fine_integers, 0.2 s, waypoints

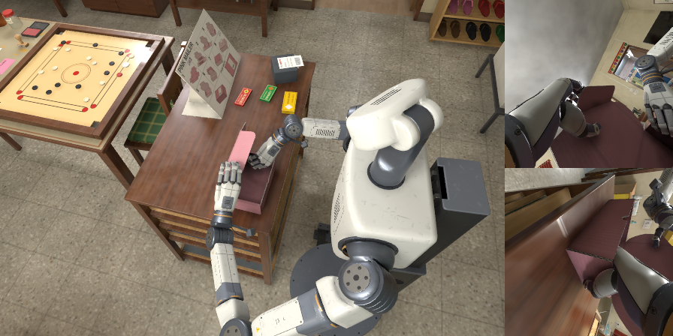R 425 -306 841, 70 -20 -69, 13 98 -15, 4, tips 11 37 123, 19 57 123, 4 57 122, -12 55 120, -27 59 109. L 464 -130 1015, 26 -94 -20, 34 29 -90, 60, tips 14 -10 124, 21 -86 125, 4 -85 125, -13 -85 121, -27 -87 109. Base. Camera 229 424 1965, 15 -52 -84, -98 -18 -7
42469,-30628,84139,787,23406,-2422,442,1126,3733,12253,1936,5663,12306,380,5688,12206,-1169,5530,12023,-2746,5936,10924,46421,-13048,101471,1569,21533,-16551,6046,1446,-976,12401,2107,-8572,12519,440,-8472,12511,-1295,-8503,12127,-2728,-8674,10922,0,0,0

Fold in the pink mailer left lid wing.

42446,-30659,83235,687,23514,-2369,0,1812,6446,10991,1973,4512,11855,391,5546,12202,-1156,5416,11976,-2709,5886,10911,46485,-11233,103406,331,22010,-17178,5971,1457,-926,12400,2165,-8267,12519,401,-8444,12503,-1291,-8526,12128,-2712,-8607,10924,1,-5,-1
